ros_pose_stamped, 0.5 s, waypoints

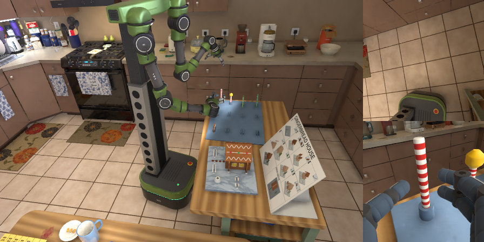R 388 228 76, 21 97 -7, 98 -21 0, 33, tips 0 -26 146, 12 25 147, -12 24 147. L 229 575 206, -26 49 -83, 95 -2 -30, 126, tips 0 83 140, 12 -83 141, -12 -82 142. Base. Camera 809 -1265 942, -37 73 -57, 91 42 -6
right_pose: {position: {x: 0.3876, y: 0.2281, z: 0.0756}, orientation: {x: -0.569, y: -0.459, z: -0.531, w: 0.427}}
right_gripper: {position: 0.0334}
right_thumb: {thumb_x: 0.0000, thumb_y: -0.0258, thumb_z: 0.1459}
right_index: {index_x: 0.0115, index_y: 0.0250, index_z: 0.1468}
right_middle: {middle_x: -0.0115, middle_y: 0.0244, middle_z: 0.1468}
left_pose: {position: {x: 0.2294, y: 0.5747, z: 0.2060}, orientation: {x: -0.710, y: -0.643, z: -0.072, w: 0.278}}
left_gripper: {position: 0.1261}
left_thumb: {thumb_x: 0.0000, thumb_y: 0.0831, thumb_z: 0.1404}
left_index: {index_x: 0.0115, index_y: -0.0829, index_z: 0.1415}
left_middle: {middle_x: -0.0115, middle_y: -0.0820, middle_z: 0.1418}
base: {forward: 0.0000, left: 0.0000, turn_left: 0.000}

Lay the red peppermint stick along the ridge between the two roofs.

right_pose: {position: {x: 0.3900, y: 0.2400, z: 0.0751}, orientation: {x: -0.570, y: -0.460, z: -0.531, w: 0.427}}
right_gripper: {position: 0.0242}
right_thumb: {thumb_x: 0.0000, thumb_y: -0.0203, thumb_z: 0.1459}
right_index: {index_x: 0.0115, index_y: 0.0201, index_z: 0.1468}
right_middle: {middle_x: -0.0115, middle_y: 0.0194, middle_z: 0.1468}
left_pose: {position: {x: 0.2291, y: 0.5747, z: 0.2060}, orientation: {x: -0.710, y: -0.643, z: -0.072, w: 0.278}}
left_thumb: {thumb_x: 0.0000, thumb_y: 0.0831, thumb_z: 0.1403}
left_index: {index_x: 0.0115, index_y: -0.0829, index_z: 0.1414}
left_middle: {middle_x: -0.0115, middle_y: -0.0821, middle_z: 0.1417}
base: {forward: 0.0000, left: -0.0001, turn_left: 0.000}
